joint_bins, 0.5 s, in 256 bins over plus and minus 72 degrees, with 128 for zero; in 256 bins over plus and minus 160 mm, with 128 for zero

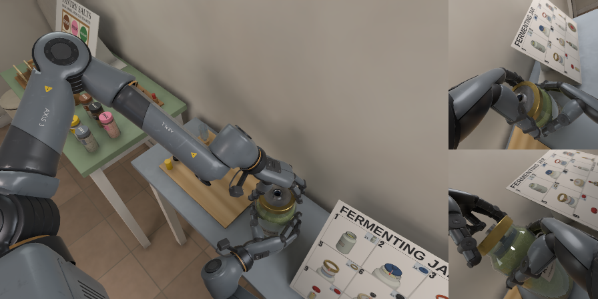R joints 63 24 -112 95 -25 -96 -146, 543 62 909, 80 59 -9, 59 -80 1, 96, tips 17 -14 121, 29 110 122, 6 105 125, -18 105 121. L joints 108 68 -118 124 60 -29 58, 548 71 983, 0 2 -100, -78 62 1, 96, tips 17 13 122, 29 -106 123, 6 -107 124, -13 -40 66. Torso joints 657. Base. Camera 244 -160 1630, 36 52 -77, 78 -62 -6

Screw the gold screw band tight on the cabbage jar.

128 128 128 128 128 128 128 238 128 128 128 128 128 128 128 128 128 128 128 128 125 106 141 128 126 58 223 255 128 128 128 128 128 128 128 128 128 128 128 129 128 128 128 128
